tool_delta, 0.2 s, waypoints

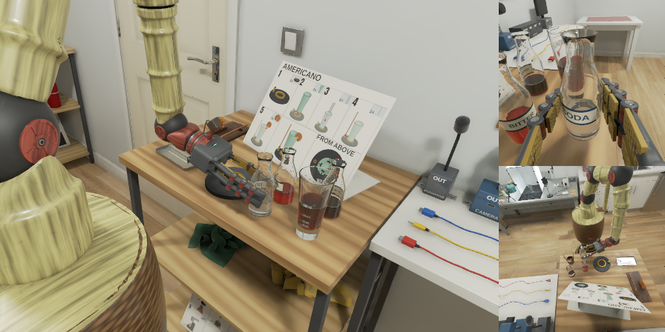R 56 443 656, 82 31 -48, -50 -1 -86, 54. Base. Camera 535, 3 50 86, 100 -6 0

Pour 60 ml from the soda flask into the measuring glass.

R474499509501499500490 B500500500
